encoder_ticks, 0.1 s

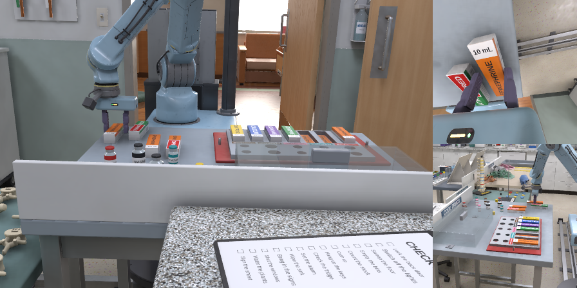R joints -20 37 -57 129 -117 -47 -61, 415 -150 887, 0 0 -100, 0 -100 0, 41. Torso joints 488. Base. Camera 1495 142 1189, -95 0 -30, -1 100 3
1816,2475,1404,3510,722,1509,1360,41,488,0,0,2048

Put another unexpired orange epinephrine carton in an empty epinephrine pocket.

1816,2475,1404,3511,722,1509,1359,28,488,0,0,2048
